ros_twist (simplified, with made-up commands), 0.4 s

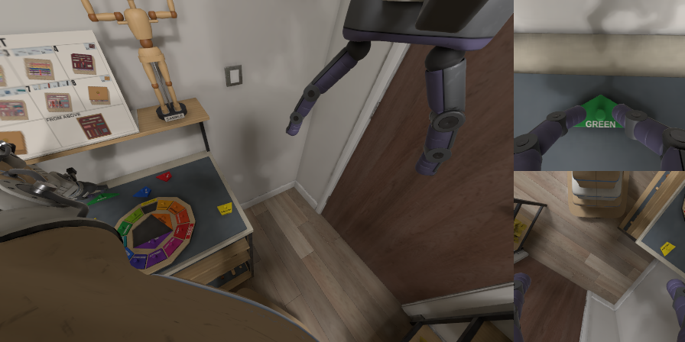R 283 24 530, 0 0 -100, 0 100 0, 126, tips 0 -74 146, 0 74 147. L 138 860 51, 27 50 -82, 88 -48 0, 24, tips 0 20 146, 0 -20 147. Base. Camera 85 44 651, 61 33 -72, 48 -88 0

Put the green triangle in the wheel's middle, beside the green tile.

right_twist: {linear: {x: 0.000, y: 0.000, z: 0.000}, angular: {x: 0.00, y: 0.00, z: 0.00}}
right_gripper: {position: 0.126}
right_thumb: {thumb_x: 0.000, thumb_y: 0.000, thumb_z: 0.000}
right_index: {index_x: 0.000, index_y: 0.000, index_z: 0.000}
left_twist: {linear: {x: -0.001, y: 0.000, z: -0.039}, angular: {x: 0.00, y: 0.00, z: 0.00}}
left_gripper: {position: 0.010}
left_thumb: {thumb_x: 0.000, thumb_y: -0.016, thumb_z: 0.000}
left_index: {index_x: 0.000, index_y: 0.014, index_z: 0.000}
cmd_vel: {linear: {x: 0.000, y: 0.000}, angular: {z: 0.000}}
